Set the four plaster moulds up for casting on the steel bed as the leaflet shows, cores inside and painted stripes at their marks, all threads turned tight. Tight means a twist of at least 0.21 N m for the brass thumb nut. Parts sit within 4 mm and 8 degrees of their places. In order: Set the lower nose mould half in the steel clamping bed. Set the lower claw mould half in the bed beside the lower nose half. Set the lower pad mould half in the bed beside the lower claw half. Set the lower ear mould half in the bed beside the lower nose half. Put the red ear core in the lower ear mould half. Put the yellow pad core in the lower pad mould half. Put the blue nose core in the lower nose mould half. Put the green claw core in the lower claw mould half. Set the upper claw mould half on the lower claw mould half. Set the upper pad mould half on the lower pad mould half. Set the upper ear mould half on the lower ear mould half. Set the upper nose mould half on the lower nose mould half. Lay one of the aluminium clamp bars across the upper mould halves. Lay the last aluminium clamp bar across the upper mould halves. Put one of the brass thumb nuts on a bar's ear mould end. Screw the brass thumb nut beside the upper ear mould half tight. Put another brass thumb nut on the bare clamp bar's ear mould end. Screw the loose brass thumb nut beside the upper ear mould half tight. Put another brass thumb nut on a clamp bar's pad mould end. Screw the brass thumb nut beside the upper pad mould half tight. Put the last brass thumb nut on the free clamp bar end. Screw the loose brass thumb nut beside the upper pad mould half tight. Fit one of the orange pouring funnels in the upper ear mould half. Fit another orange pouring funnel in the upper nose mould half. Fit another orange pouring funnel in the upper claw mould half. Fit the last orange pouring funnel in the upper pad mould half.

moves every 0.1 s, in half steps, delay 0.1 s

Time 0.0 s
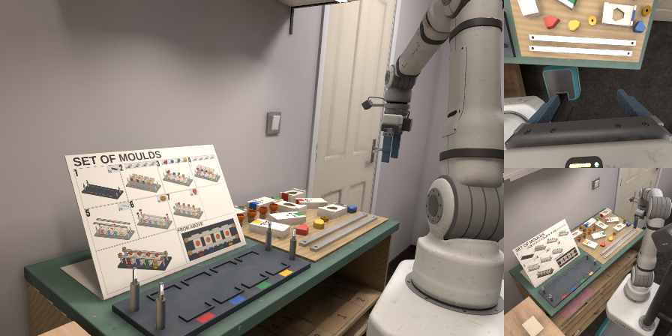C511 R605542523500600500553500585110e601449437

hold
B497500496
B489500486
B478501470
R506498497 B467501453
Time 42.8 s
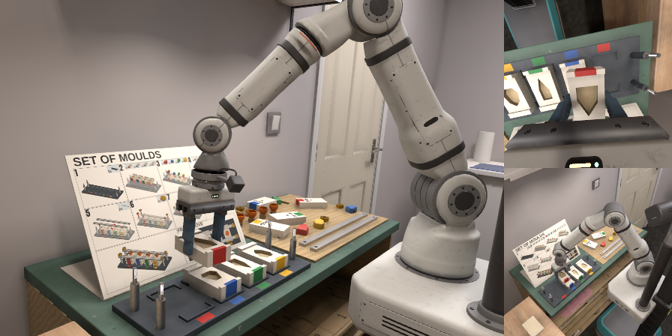C511 R479582426495600495430493429059e553461437

R465566441500486502500
R479558466500492502500
R489538485
R494518496
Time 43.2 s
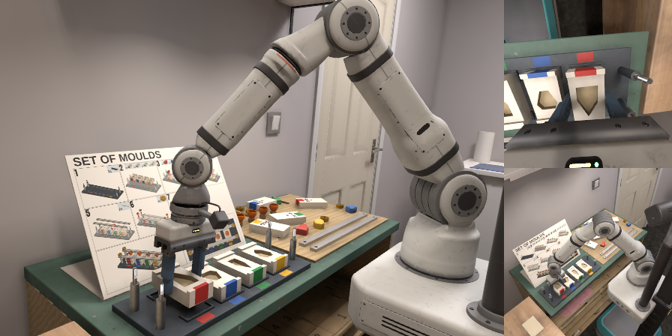C511 R473594416495600494436492423059e542470430

R498506500
hold
hold
hold
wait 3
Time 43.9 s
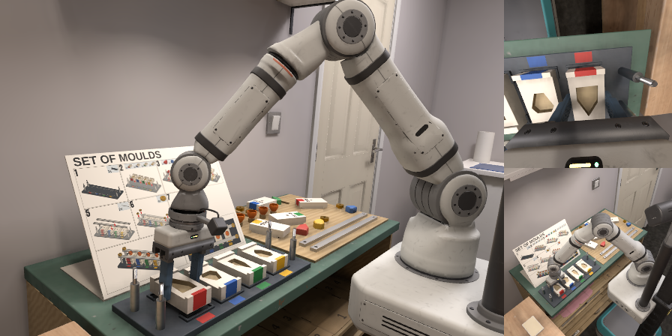C511 R473596415495600494436492423059e540471429

R500500500
R502504498500500498500
R502508498
R500510500
R500510500
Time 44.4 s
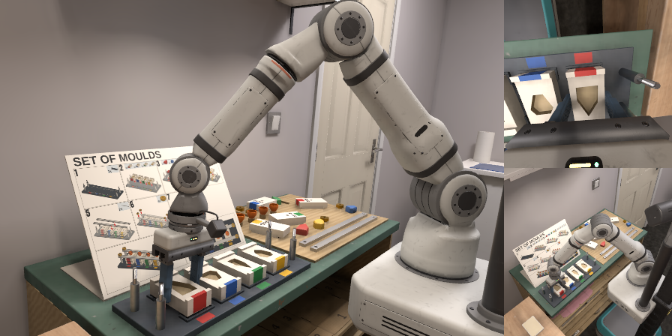C511 R473597415496600494436493423059e539472429

R500508500
hold
R502500500
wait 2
R500502500500500500510
R500502500500500500506
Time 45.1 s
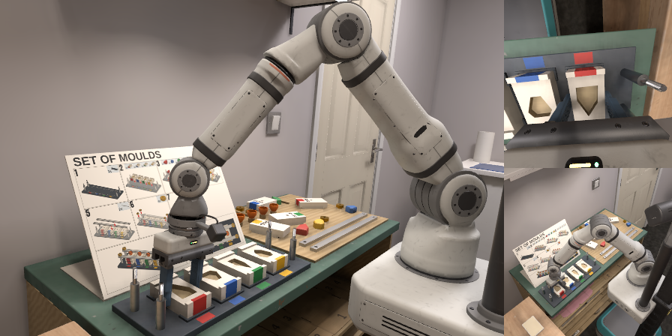C511 R473599415496600494436493423059e538473429

hold
R500500500
R500486500
R500466500
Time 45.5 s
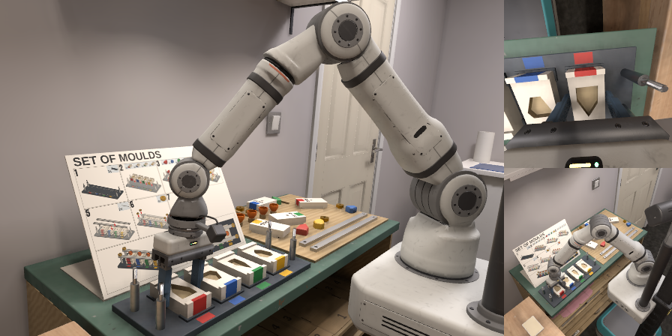C511 R473599415496600494436493423065e538473429

R502444502
R504432504
R518428526500510500500
R541434562500522498500
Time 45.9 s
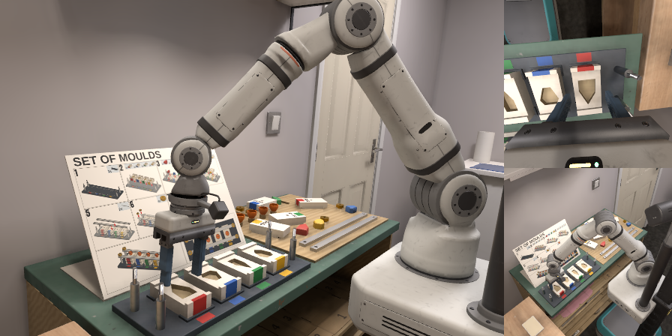C511 R473587416495600494436493424065e543468430

R562444594500532496500
R571458610500536496500
R577472615500538496500
R578480617502540496500
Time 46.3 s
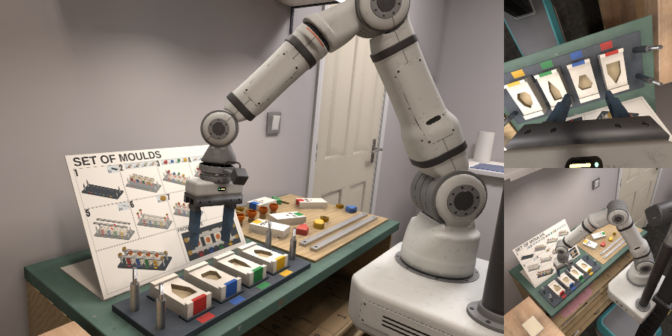C511 R486577435496600495420494440065e557459439

R578486617502542496500
R578490617502540496500
R578496619500540496500
R578498619500540496500
